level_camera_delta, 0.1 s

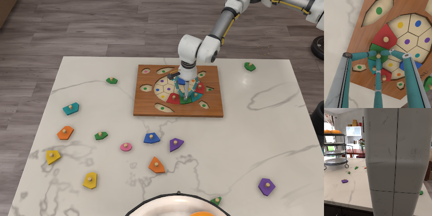R 102 980 799, 0 100 0, 5 0 100, 15, tips 0 -12 199, 12 8 199, -12 9 199. Base. Camera 1013, 0 80 60, 100 0 0

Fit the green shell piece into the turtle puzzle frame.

R500489501500500500520t500486500i511505500m489506500 B500500500
